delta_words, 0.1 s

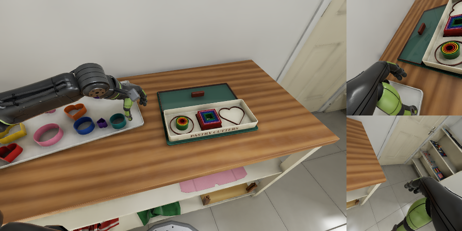R 528 245 142, 0 100 1, 63 -1 78, 96, tips 15 -12 123, 21 106 124, 4 106 125, -13 107 122, -28 104 102. L -136 427 410, 1 100 0, -42 0 -91, 69, tips 15 -5 124, 23 -89 126, 6 -89 125, -10 -40 66, -22 -39 59. Base. Head 10 48. Camera 516, 0 75 67, 100 0 0

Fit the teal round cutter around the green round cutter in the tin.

R right 0 tipaway 0 L left 50 down 1 away 2 tipaway 0 close 1t500500500i500500500m500500500r500500500l500500500 B500500500
